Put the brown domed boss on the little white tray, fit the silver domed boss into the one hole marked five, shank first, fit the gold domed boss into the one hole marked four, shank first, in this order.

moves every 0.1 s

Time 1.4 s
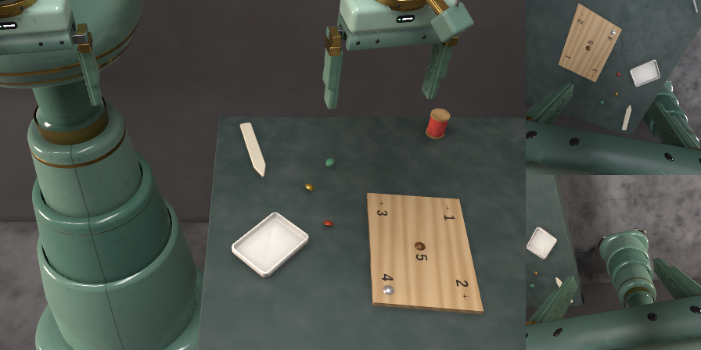C545 R438598377501600500402501483110e369544351 L537597379500600499401500483110e552536450

L500500500500500500460
L503506501498499500460
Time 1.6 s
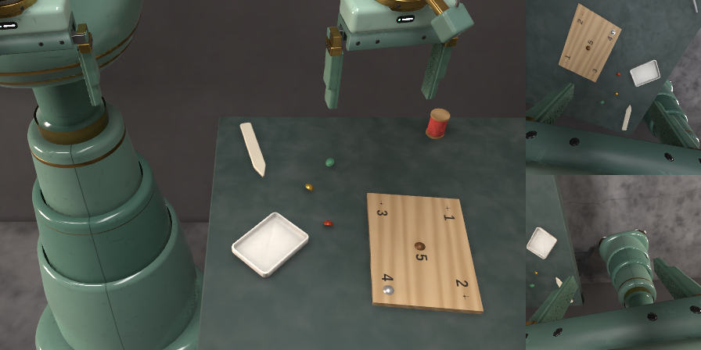C545 R438598377501600500402501483110e369544352 L537598379500600499401500483092e552536450

L509517499495496499460
L515528497493494498460
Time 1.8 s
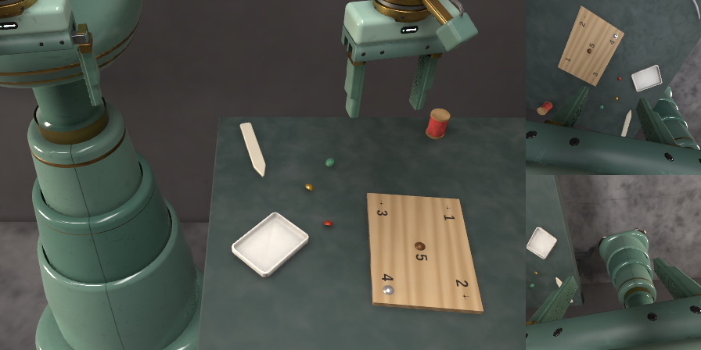C545 R438598377501600500402501483110e369544352 L539603379501600495402500479055e553534451

L519536496490492498461
L521541496489491497500
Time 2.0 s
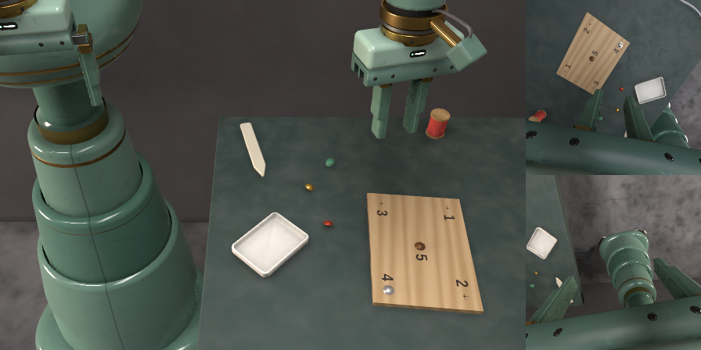C545 R438598377501600500402501483110e369544352 L544611378503599487404500473031e553533453

L522542497489491496500
L521541496488491496500
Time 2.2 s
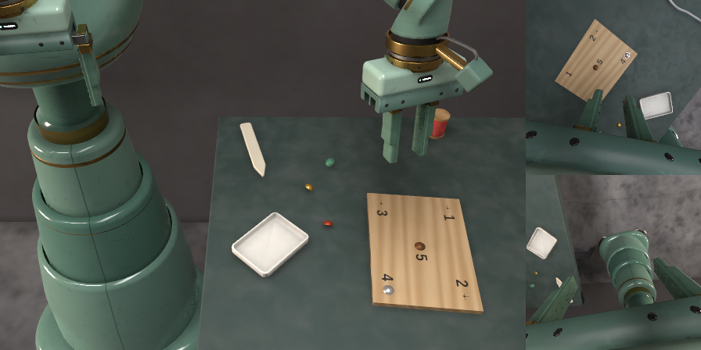C545 R438598377501600500402501483110e369544352 L549621377507598480406500466031e552536453

L520542496488491496500
L520542496489491495500
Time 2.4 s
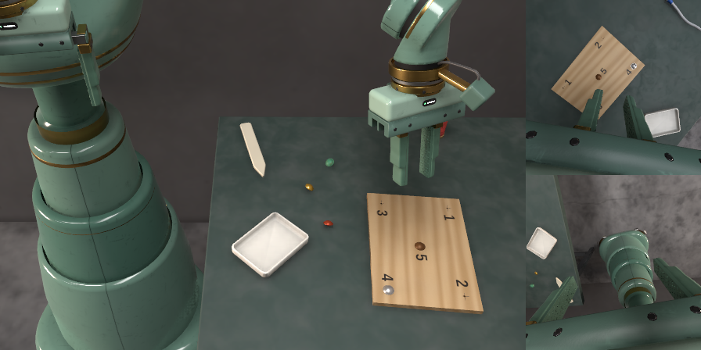C545 R438598377501600500402501483110e369544352 L553630376512595473409500460031e551541455

L519542496489491495500
L518542497489491495500
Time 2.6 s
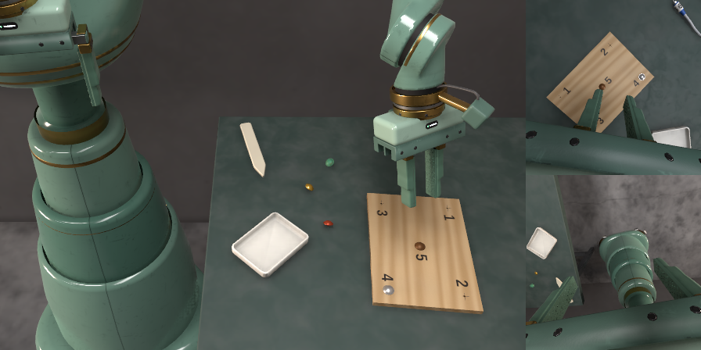C545 R438598377501600500402501483110e369544352 L558640375517593466411499453031e549550456

L516540497490491494500
L511534498492493494500
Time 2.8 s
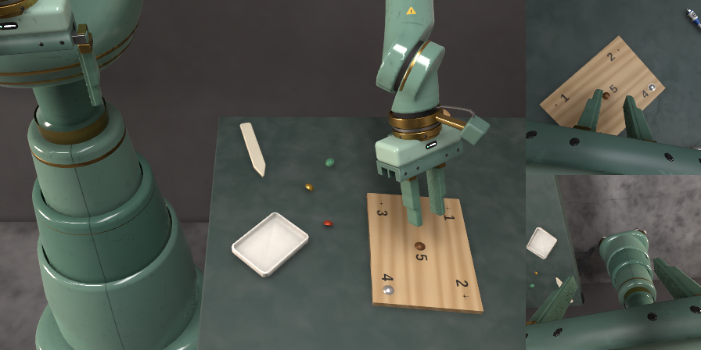C545 R438598377501600500402501483110e369544352 L561648375523589461415500448031e545559457

L506526499494494496500
L503516499496496498500
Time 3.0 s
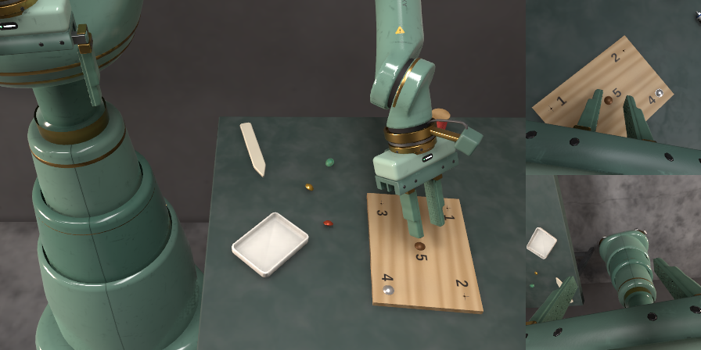C545 R438598377501600500402501483110e369544352 L562654375527587459417500445031e541565458

hold
L500500500
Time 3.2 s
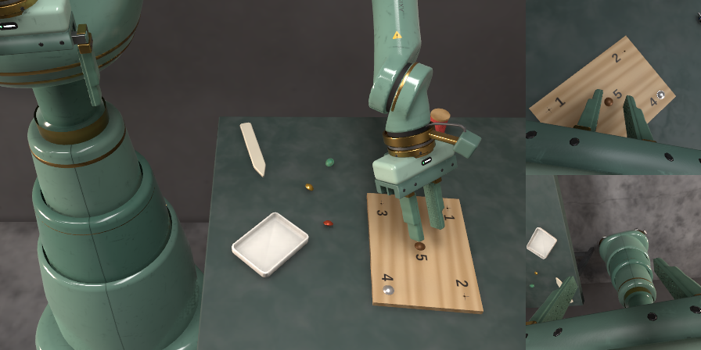C545 R438598377501600500402501483110e369544352 L563654375527587459417499444031e540567458

L500500501500500499500
hold
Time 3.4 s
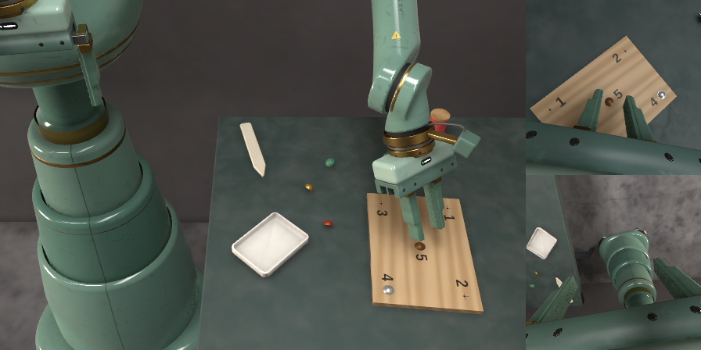C545 R438598377501600500402501483110e369544352 L563654375528587459417500444031e540567458

hold
L500505500
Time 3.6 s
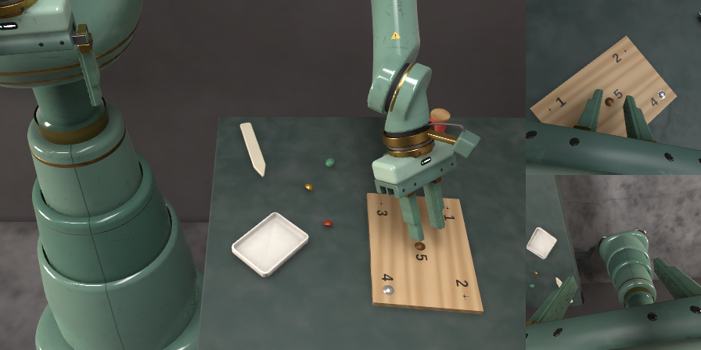C545 R438598377501600500402501483110e369544352 L563655375528587459417500444031e540567458

L501513499
L501517499
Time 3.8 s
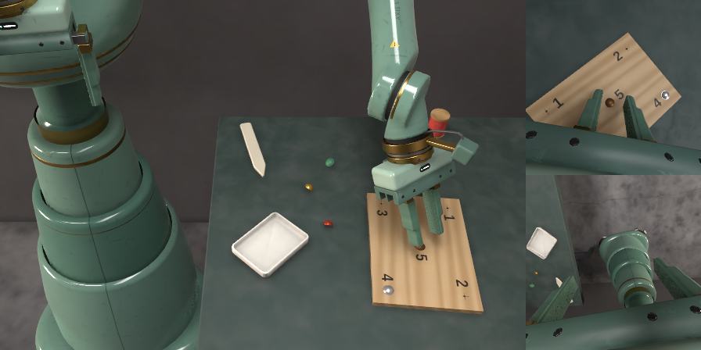C545 R438598377501600500402501483110e369544352 L563658375528587459417500444031e539569457

L501516499
L501511500
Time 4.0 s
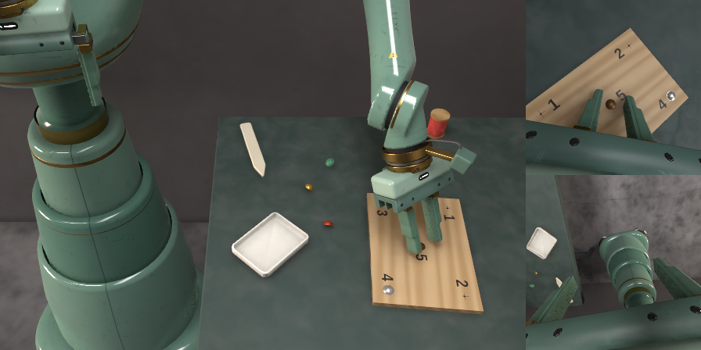C545 R438598377501600500402501483110e369544352 L563662374528587459417500444031e537572456

hold
hold
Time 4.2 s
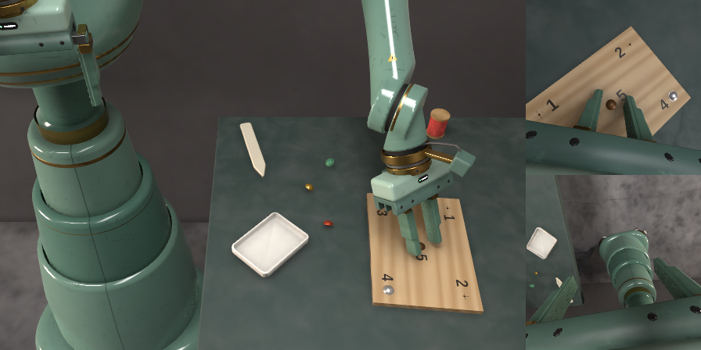C545 R438598377501600500402501483110e369544352 L563662374528587459417500444031e537573455

hold
hold
L500501500
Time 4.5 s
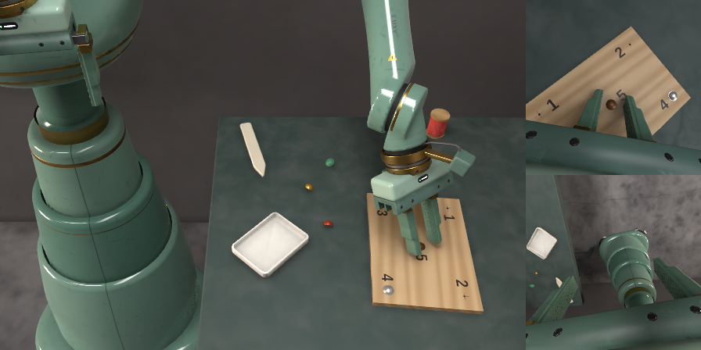C545 R438598377501600500402501483110e369544352 L563662374528587459417500444031e537573455

L500502501
hold
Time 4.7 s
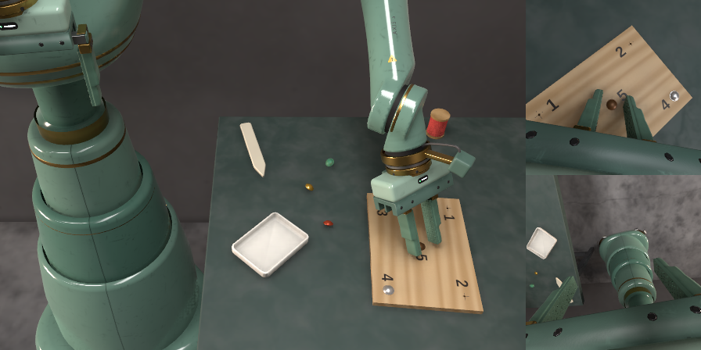C545 R438598377501600500402501483110e369544352 L563663375528587459417500444031e536573455

L499501500
L499501500500499500488
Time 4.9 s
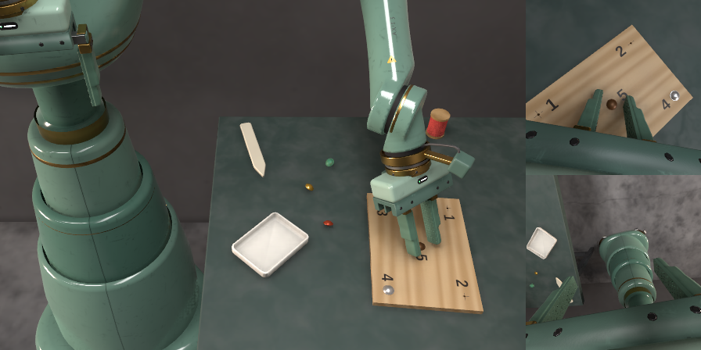C545 R438598377501600500402501483110e369544352 L563663375528587459417500444031e536573455

L500500500
hold
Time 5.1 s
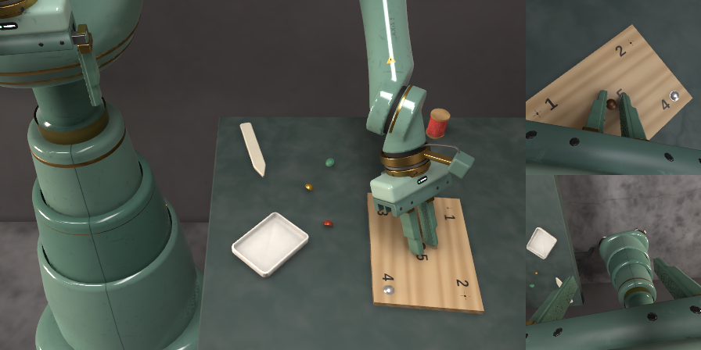C545 R438598377501600500402501483110e369544352 L563663375528587459418500443019e536573455

L500500500
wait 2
L500500500500501500491
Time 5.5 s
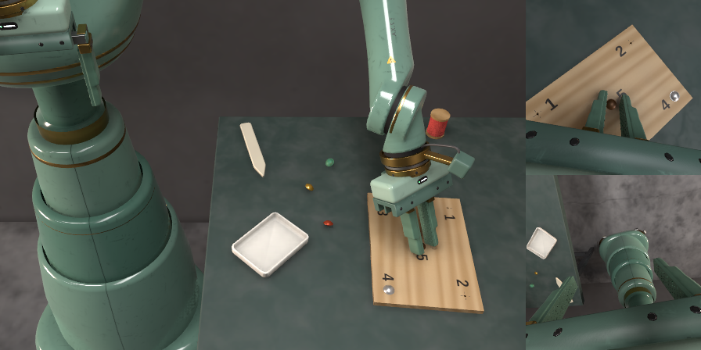C545 R438598377501600500402501483110e369544352 L563663375528587459417500444019e536573455

hold
hold
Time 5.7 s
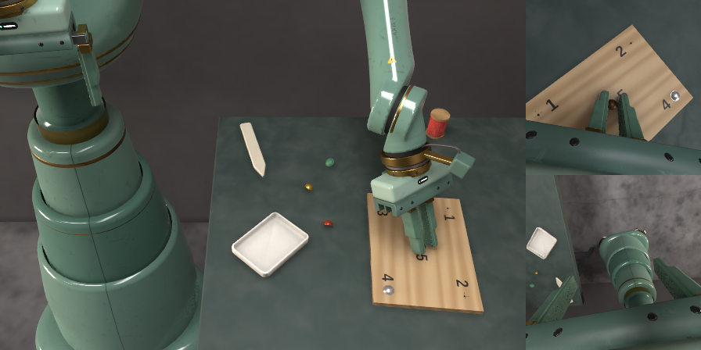C545 R438598377501600500402501483110e369544352 L563663375528587459417500444015e536573455

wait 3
L499497500
L499493500500499500500
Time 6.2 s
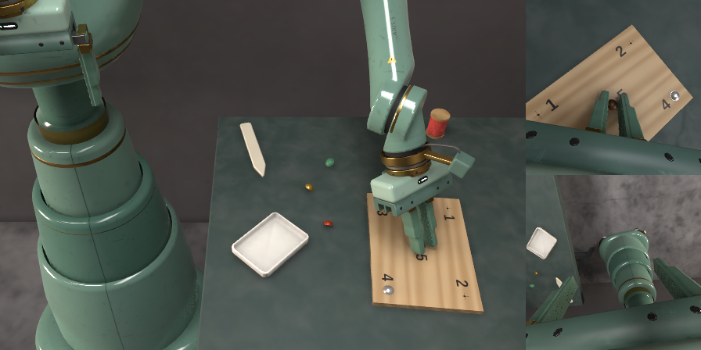C545 R438598377501600500402501483110e369544352 L563663375528587459417500444015e536573455

L495485501501498501500
L488479501503498502500
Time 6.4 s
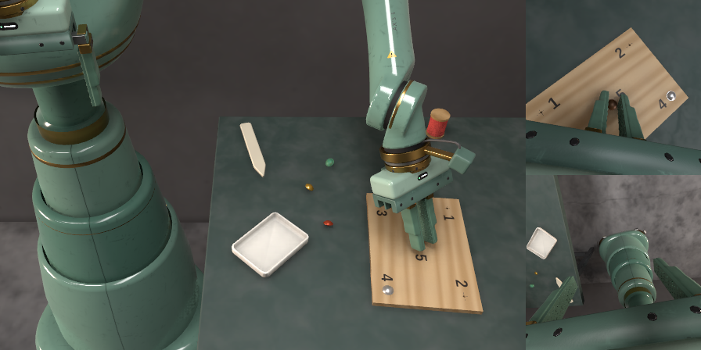C545 R438598377501600500402501483110e369544352 L562660375528587460418500443015e537571456

L474480501504497503500
L462483501506495504500
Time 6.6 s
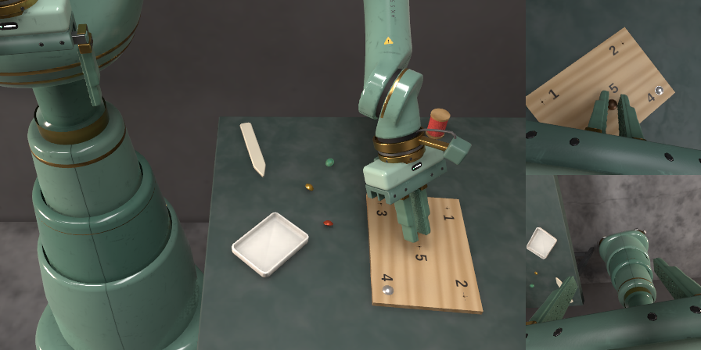C545 R438598377501600500402501483110e369544352 L557655375527589463419500441015e539569458

L455487500506494505500
L453492500506494505500
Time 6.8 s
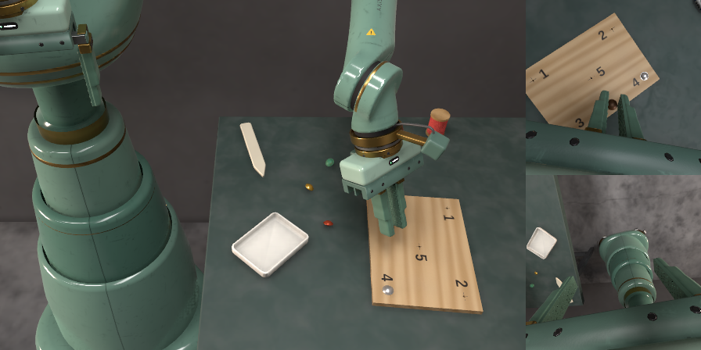C545 R438598377501600500402501483110e369544352 L547652375525591468422500438015e538571458

L452496500506495505500
L451498500506495505500
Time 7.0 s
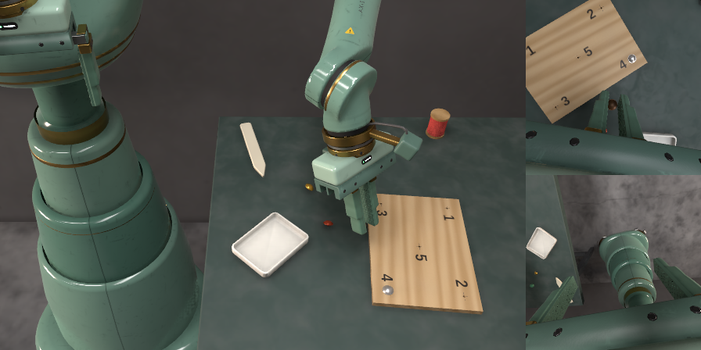C545 R438598377501600500402501483110e369544352 L537651375523594473424500434015e535574457

L451501501506495505500
L452504501506495505500
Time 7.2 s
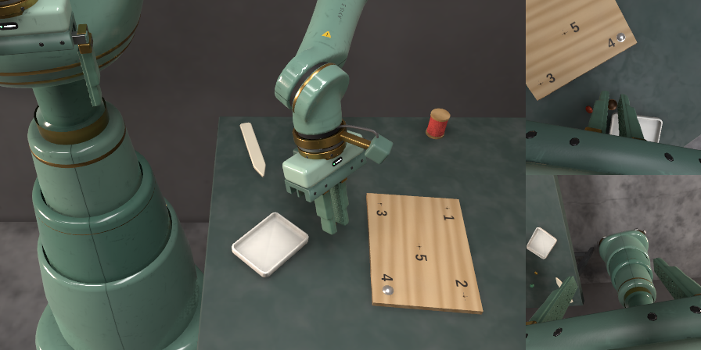C545 R438598377501600500402501483110e369544352 L526652375520595478427500431015e531579455

L455508501506495506500
L460511500505495505500
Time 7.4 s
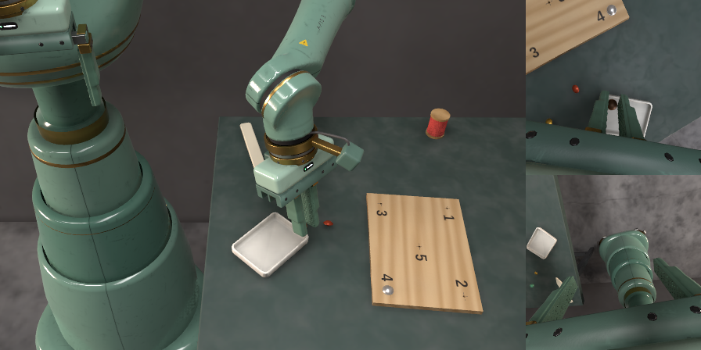C545 R437598377501600500402501483110e369544352 L516653375517597483430500429015e526584452

L471514500504496504500
L483514501503497503500
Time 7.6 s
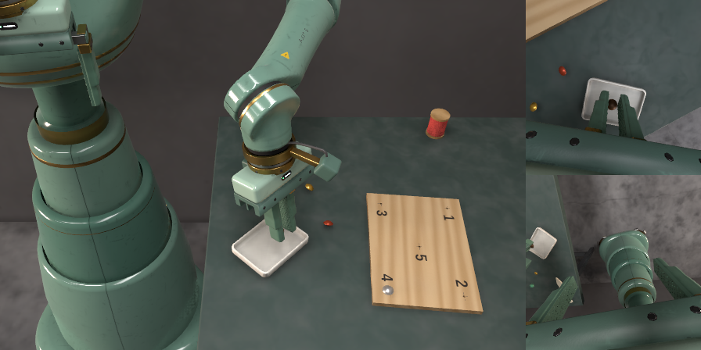C545 R437598377501600500402501483110e369544352 L509657375514598487432500426015e522588450

L492508500
L498502500
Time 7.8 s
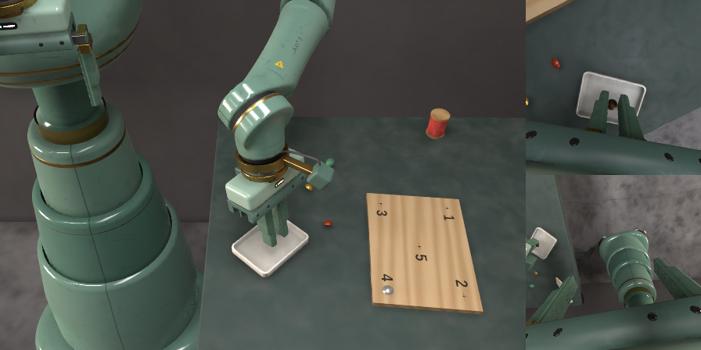C545 R438598377501600500402501483110e369544352 L507659375513598489433500425015e520589449

hold
hold
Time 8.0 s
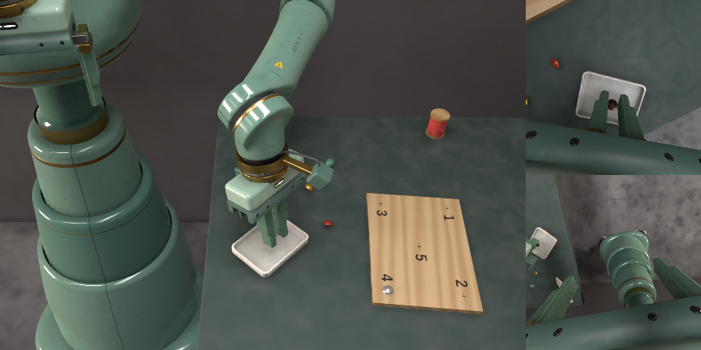C545 R438598377501600500402501483110e369544352 L507659375513598488433500425015e520589449

L500504500
L500509500
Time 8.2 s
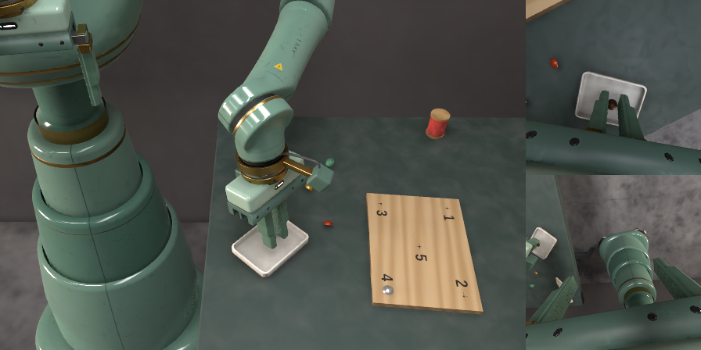C545 R438598377501600500402501483110e369544352 L507660375513598489433500425015e520589449

L499509501
L500508501
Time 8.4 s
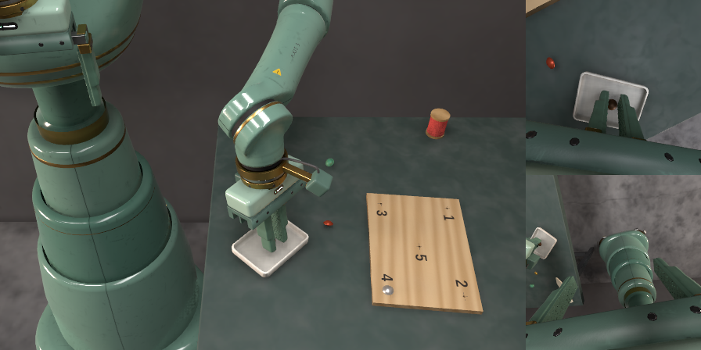C545 R438598377501600500402501483110e369544352 L507662375513598488433500425015e519590449

L500506501
L500503500
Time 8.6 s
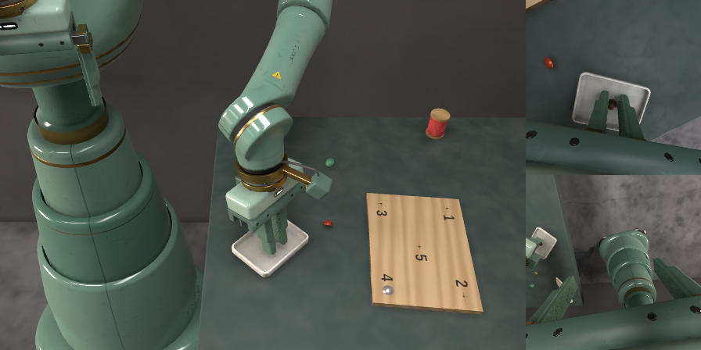C545 R438598377501600500402501483110e369544352 L507664375513598488433500425015e519590449

hold
L500500500
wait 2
L500500500500500500510
L500500500500500500508
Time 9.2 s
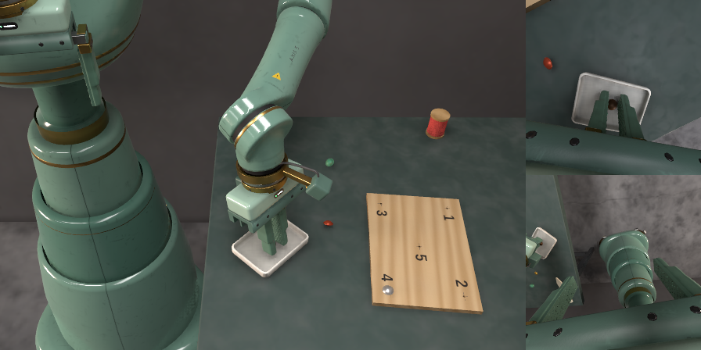C545 R438598377501600500402501483110e369544352 L507664375513598488433500425015e519590449

hold
hold
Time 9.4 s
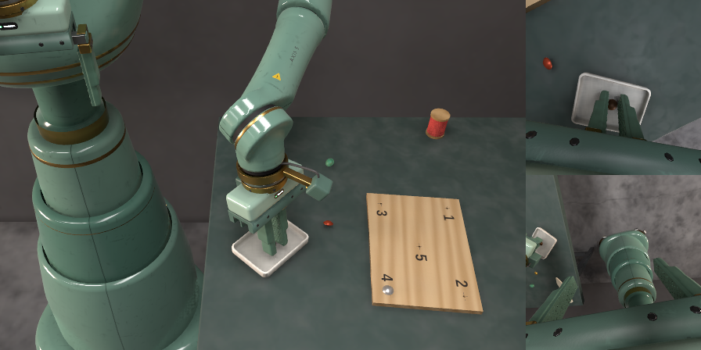C545 R438598377501600500402501483110e369544352 L507664375513598488433500425017e519590449

hold
hold
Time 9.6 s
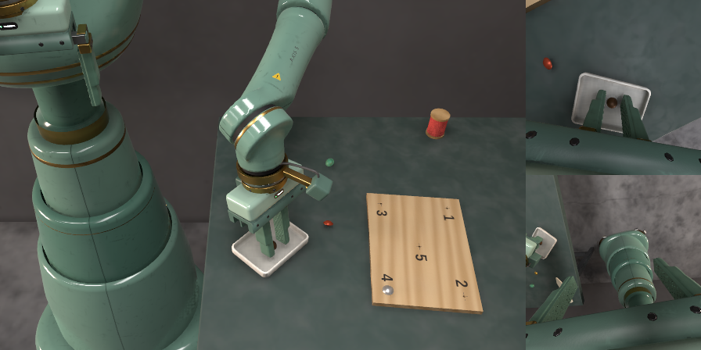C545 R438598377501600500402501483110e369544352 L507664375513598488433500425023e519590449

hold
hold
L499497500
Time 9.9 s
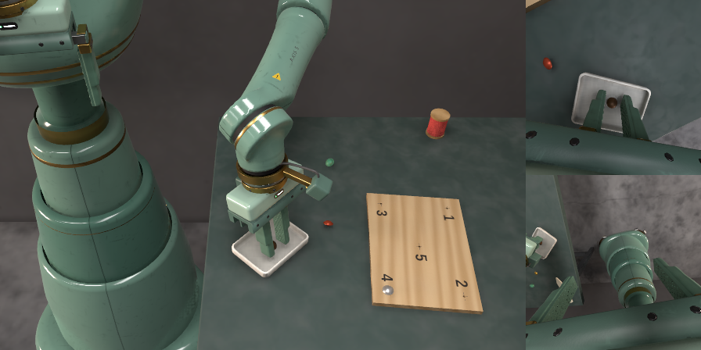C545 R438598377501600500402501483110e369544352 L507664375513598488433500425023e519590449

L500493500500500500508
L505485499499499499500
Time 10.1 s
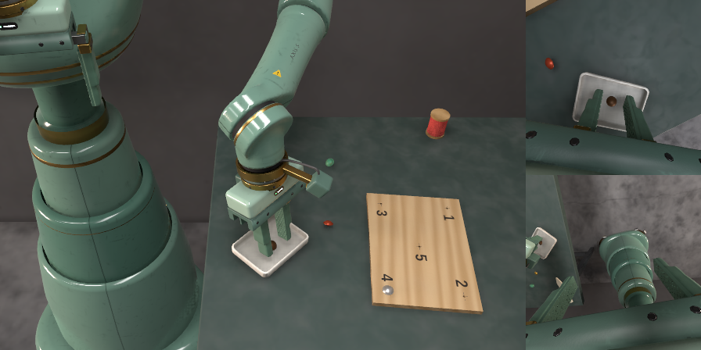C545 R438598377501600500402501483110e369544352 L508662375513598488433500425031e519590449

L512479495497496497500
L524479488496494495500
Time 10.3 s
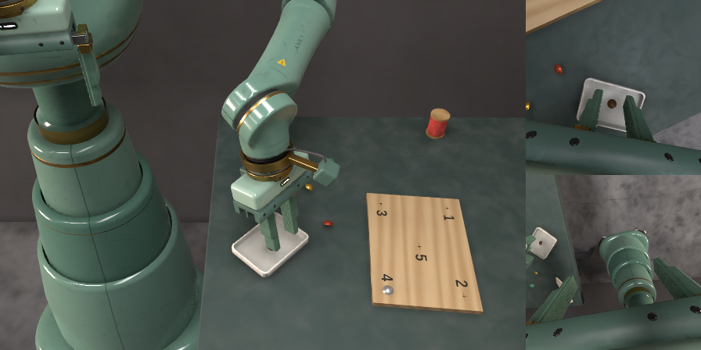C545 R438598377501600500402501483110e369544352 L511657374517598486436500423031e521589450

L536483483495492493500
L543490480494491492500
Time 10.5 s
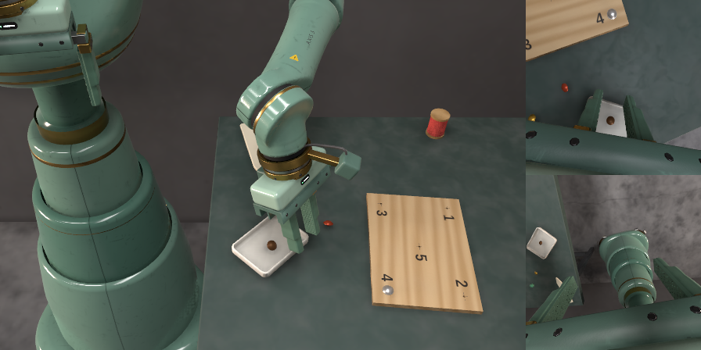C545 R438598377501600500402501483110e369544352 L520654369523596483441500419031e522587448

L545496479494492492500
L545501478495492492500e505496485
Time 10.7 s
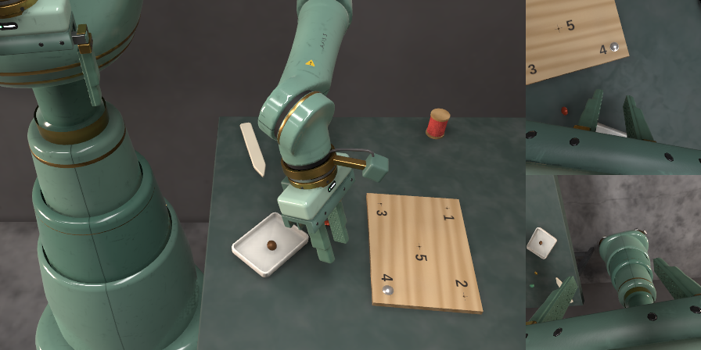C545 R438598377501600500402501483110e369544352 L530653365530594481447500415031e523587446

L544505479495492492500
L540510481495492492500
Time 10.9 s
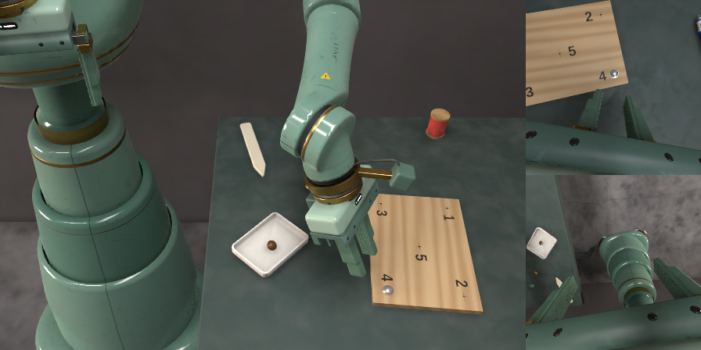C545 R438598377501600500402501483110e369544352 L540655360537591480452500412031e524586442

L534515483495493492500
L523517488497494494500
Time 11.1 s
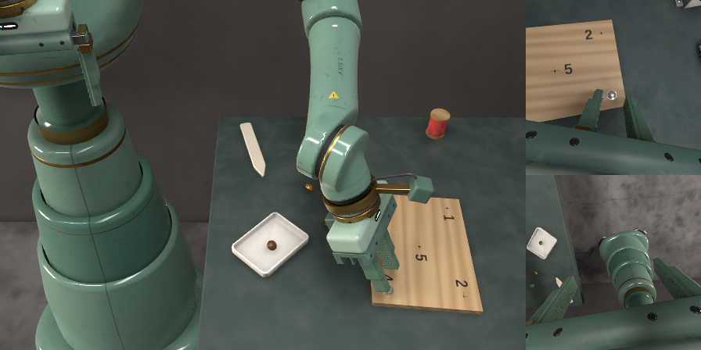C545 R438598377501600500402501483110e369544352 L547659357542588480457500410031e523587438

L512516494498496496500
L505510498
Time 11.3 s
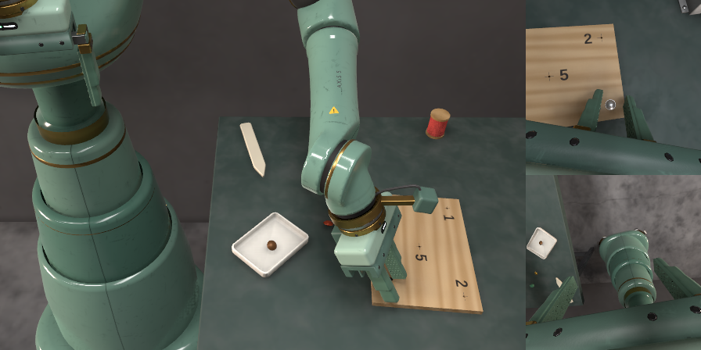C545 R438598377501600500402501483110e369544352 L549662356545587480460500408031e521588434

L500503500499500499500
hold
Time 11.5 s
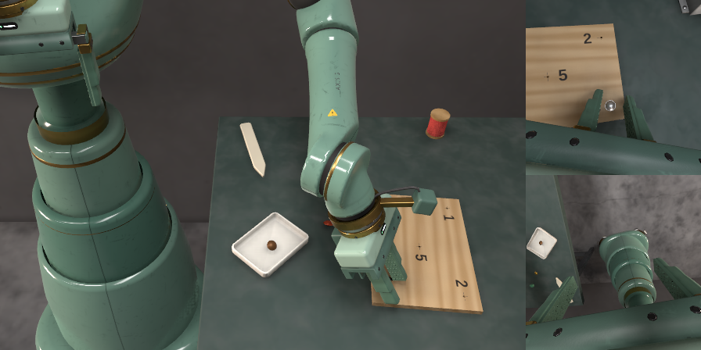C545 R438598377501600500402501483110e369544352 L549662356545587480460500409031e520588434

hold
hold
L499502501
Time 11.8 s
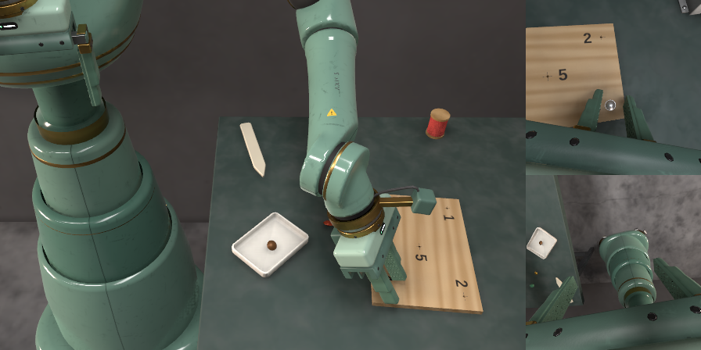C545 R438598377501600500402501483110e369544352 L549662356545587480460500409031e520588434

L499503502500500499500
L499502502
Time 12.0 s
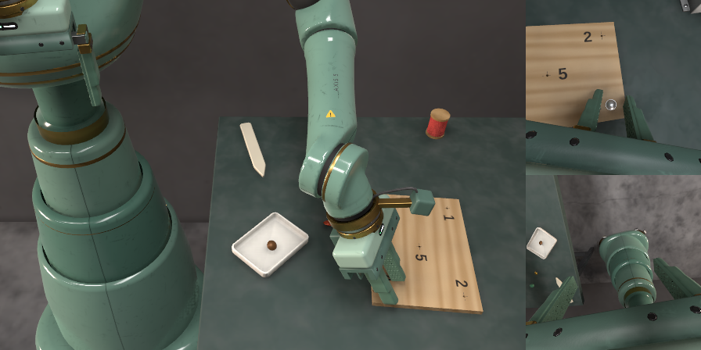C545 R438598377501600500402501483110e369544352 L549663356546587480460500409031e520588434

L499501501
hold
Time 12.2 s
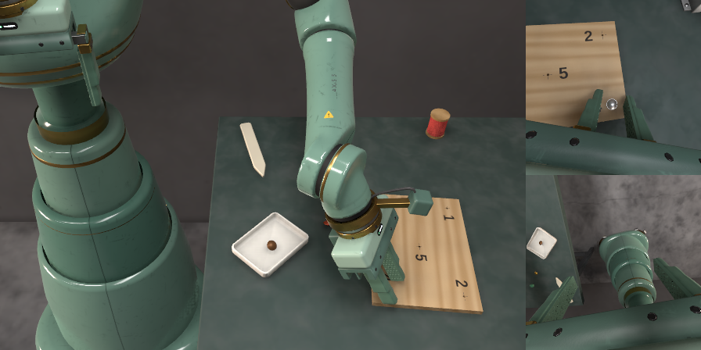C545 R438598377501600500402501483110e369544352 L549663356546586480460500409031e520588435

L500500500
L500500500500500500488
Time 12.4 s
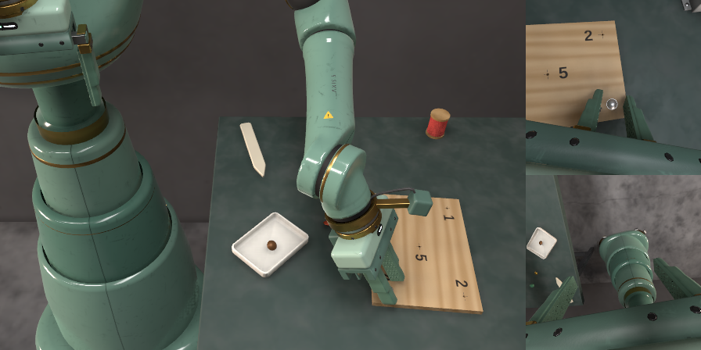C545 R438598377501600500402501483110e369544352 L549663356546586480460500409031e520588434

hold
hold
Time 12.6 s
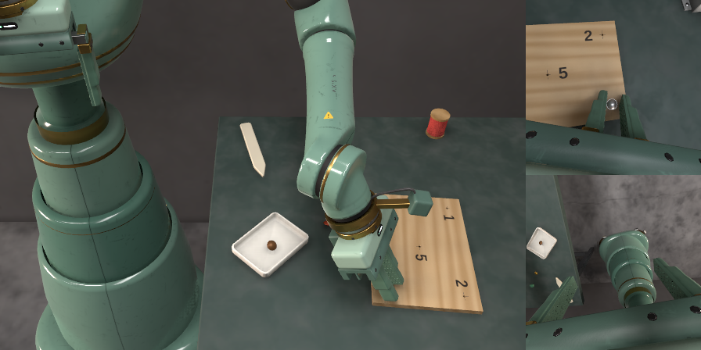C545 R438598377501600500402501483110e369544352 L549663356546586480460500409018e520588434

hold
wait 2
L500500500500500500491
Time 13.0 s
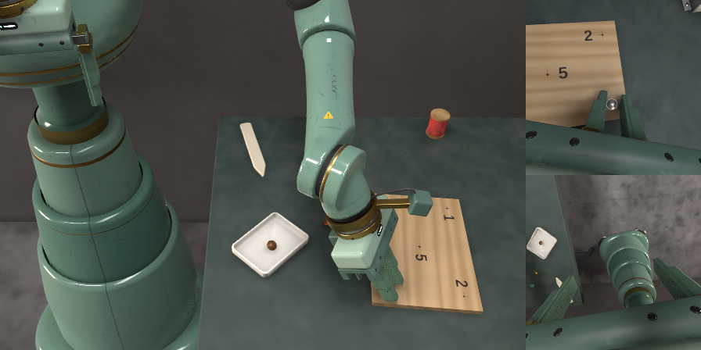C545 R438598377501600500402501483110e369544352 L549663356546586480460500409016e520588434

hold
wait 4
L500498500
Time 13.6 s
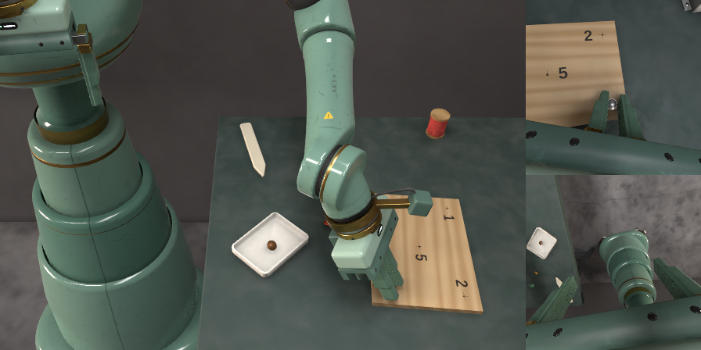C545 R438598377501600500402501483110e369544352 L549663356546586480460500409014e520588434

L500494501
L503486505
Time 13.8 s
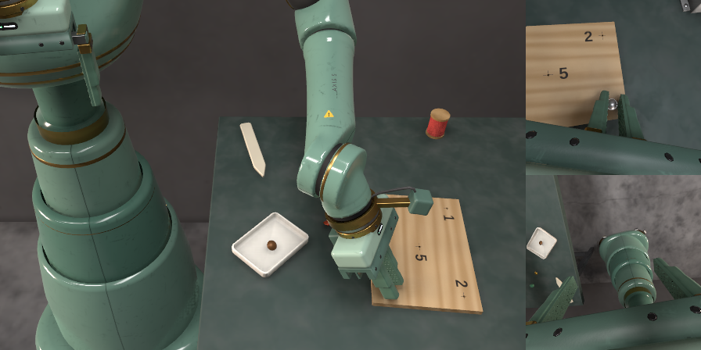C545 R438598377501600500402501483110e369544352 L549662356546586480459500409014e520588435

L508481511
L517484521
